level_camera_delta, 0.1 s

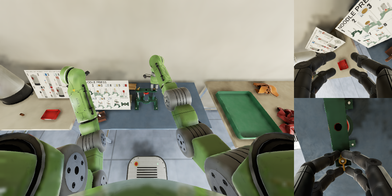R 62 627 549, 0 100 0, 9 0 100, 0, tips 17 -12 147, 18 5 145, -18 10 146, -18 -6 145. L -462 477 443, -55 71 45, 60 71 -38, 28, tips 18 22 147, 18 -22 147, -18 -22 147, -18 22 147. Base. Head 0 54. Camera 887, 0 82 58, 100 0 0

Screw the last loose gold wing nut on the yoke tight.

R500500500500501500502t500499499i500502499m500500500r500499499 L500500500500500500499i500500500m500500500r500500500 B500500500
